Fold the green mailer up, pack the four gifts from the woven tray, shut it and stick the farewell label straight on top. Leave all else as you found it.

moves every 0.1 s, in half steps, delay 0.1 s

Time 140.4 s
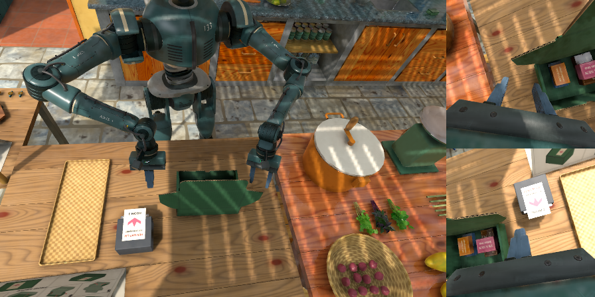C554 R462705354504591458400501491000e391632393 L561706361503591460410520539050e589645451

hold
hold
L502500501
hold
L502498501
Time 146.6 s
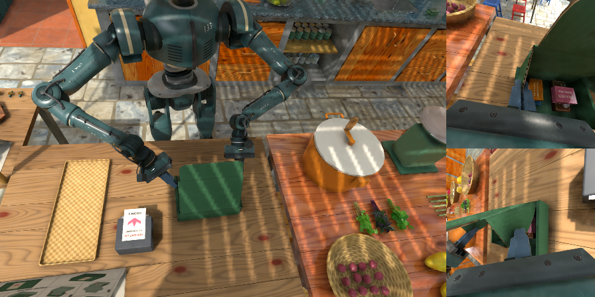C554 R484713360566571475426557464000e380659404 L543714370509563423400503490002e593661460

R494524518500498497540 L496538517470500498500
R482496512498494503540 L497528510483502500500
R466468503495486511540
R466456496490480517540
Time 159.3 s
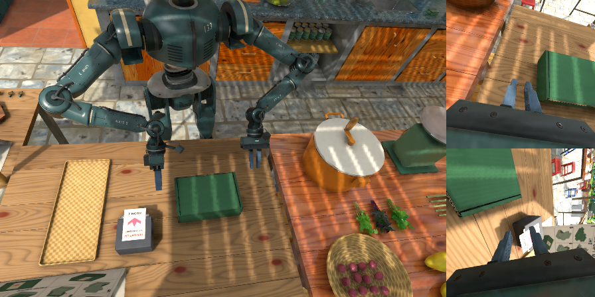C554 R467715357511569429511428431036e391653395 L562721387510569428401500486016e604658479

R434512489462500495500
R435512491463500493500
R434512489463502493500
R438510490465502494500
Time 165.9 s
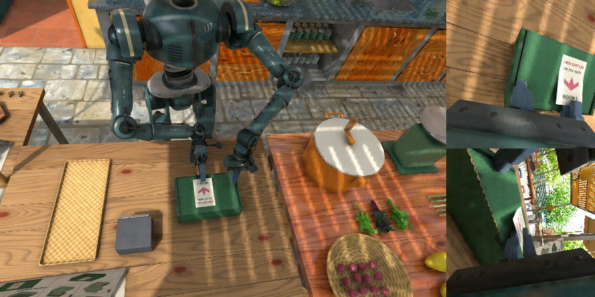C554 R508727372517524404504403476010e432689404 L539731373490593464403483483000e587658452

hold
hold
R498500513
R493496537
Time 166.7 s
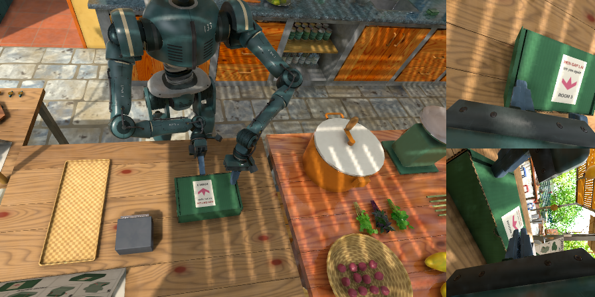C554 R508722377517532407505405469000e430688403 L539731373490592463403483483000e586658452

R515496417535502506500e493460468
R515502410537502507500
R516506413537500507500
R514510419535500506500
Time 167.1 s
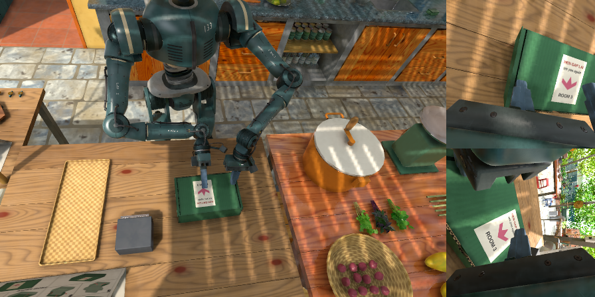C554 R511721360514555417510416446000e429680397 L539731373490592463403483483000e586658452

R512522435534500504500
R506542460531498505500
R503548482522498504500
R499538494
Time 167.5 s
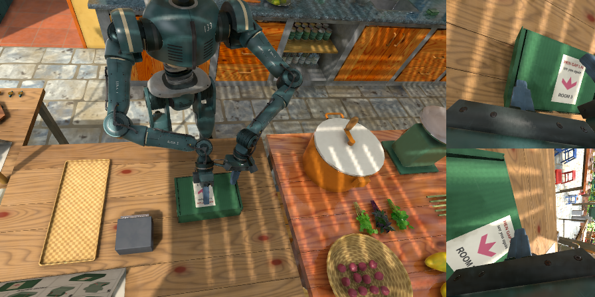C554 R513727348512573433513432428000e432676394 L539731373490592463403483483000e586658452

R499522512
R494510535
R490512555502500501500e487510505
R489512563e487510505
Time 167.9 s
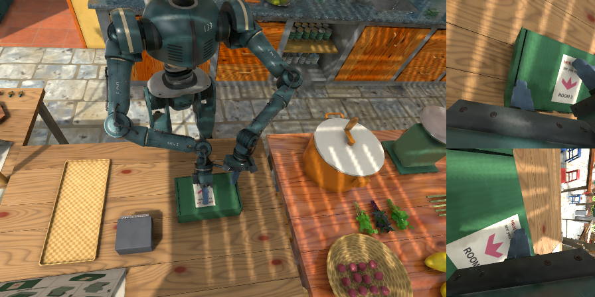C554 R512730352512573433513432428000e432678395 L539731373490592463403483483000e586658452

R488512565
R488510565
R488510565
R489510563
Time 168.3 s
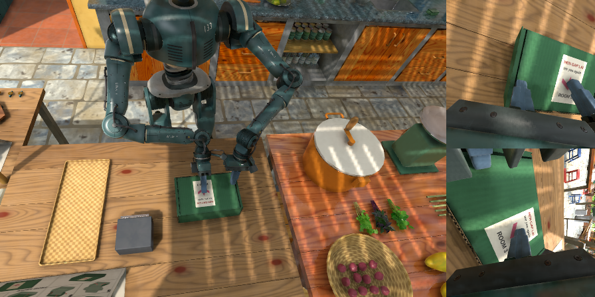C554 R510730364512573433512432428000e429680397 L539731373490592463403483483000e586658452

R490494552 L502498501
R493468537 L502472501
R480448520502500501540 L511452508500500500540
R452448515500500500540 L525448523500500500540e534466524
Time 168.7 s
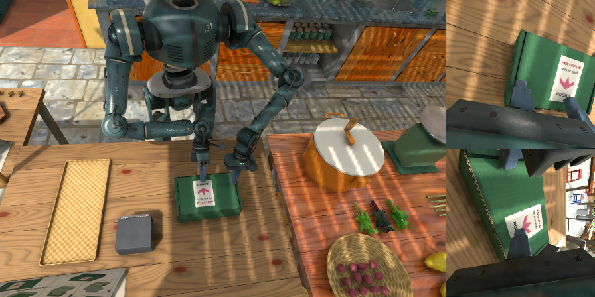C554 R508726373512574434513433427000e428682398 L540727373490593464403483483000e587657452

R432456513500500500540 L536456536500500500540e542468537
R426460511500502500540 L541460539500500500540e541472542
R427460512500502500539 L541460539500500500539
R426460514e432470498 L541460539
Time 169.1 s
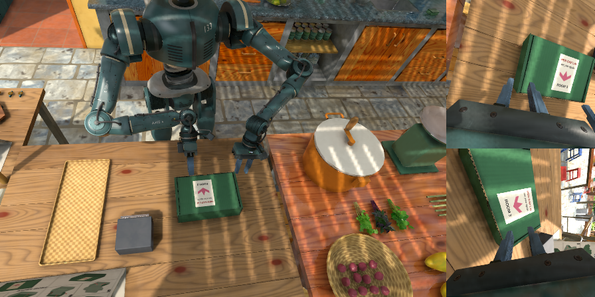C554 R494716376512574434513433427034e416678396 L547718381490592463403483483034e595651459

R441470510 L531468529
R472486505 L514486515
R494498501 L503498502
hold
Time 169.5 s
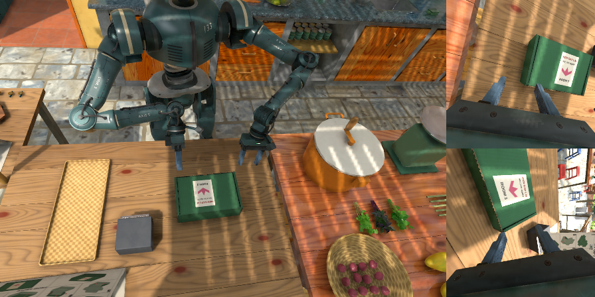C554 R485711378512574434513433427060e405673397 L552712386490592463403483483060e601647466

hold
hold
hold
hold
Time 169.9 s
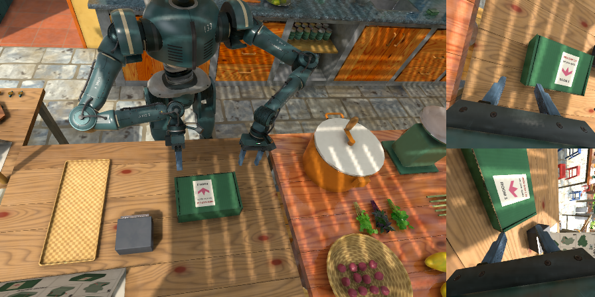C554 R485711378512574434513433427060e405673397 L552712386490593463403483483060e601647466

hold
hold
hold
hold
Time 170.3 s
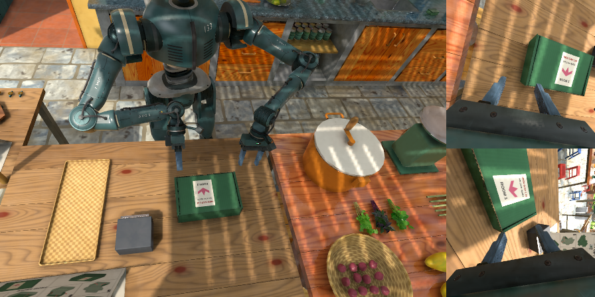C554 R485711378511574434513433427060e405673397 L552712386490593463403483483060e601647466

done
